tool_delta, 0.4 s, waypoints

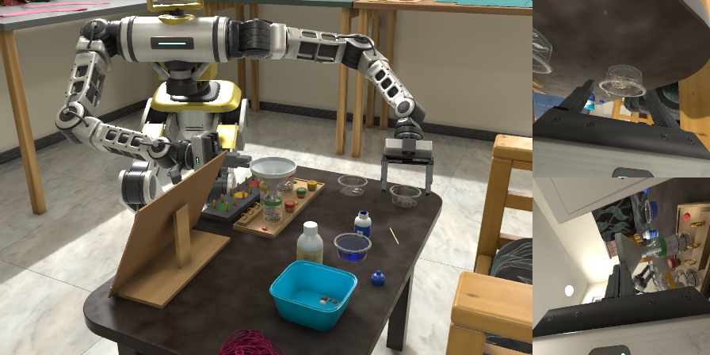R -50 445 1129, 93 -3 -37, 4 100 1, 0. L 332 548 1206, -15 70 -69, 98 0 -21, 92. Base. Camera 586, 0 39 92, 100 1 0

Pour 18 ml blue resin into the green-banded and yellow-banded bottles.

R500500500500500500499 L431480500496506495500 B500500500
